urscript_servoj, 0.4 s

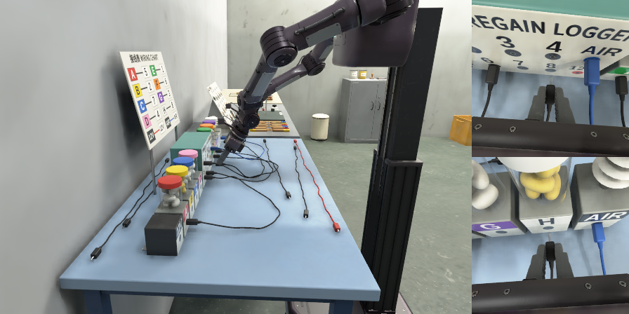R joints 15 51 -40 74 -24 -22 -112, 550 -398 44, 55 0 -84, 0 -100 0, 13. L joints 68 -5 -125 59 -38 -34 -24, 548 -44 48, 55 0 -84, 0 -100 0, 13. Torso joints 916. Base. Camera 407 1150 462, 6 -95 -31, -100 -6 0
servoj([0.2630, 0.8954, -0.6923, 1.2863, -0.4115, -0.3785, -1.9582]) # right
rq_move(225) # right
servoj([1.1928, -0.0906, -2.1795, 1.0317, -0.6679, -0.5984, -0.4213]) # left
rq_move(225) # left
set_torso([0.916])
set_base([0.000, 0.000, 0.0000])

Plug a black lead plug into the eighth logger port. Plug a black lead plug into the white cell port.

servoj([0.2654, 0.8941, -0.6924, 1.2876, -0.4135, -0.3823, -1.9567]) # right
rq_move(255) # right
servoj([1.1937, -0.0874, -2.1800, 1.0347, -0.6673, -0.5985, -0.4201]) # left
rq_move(255) # left
set_base([0.000, 0.000, -0.0001])
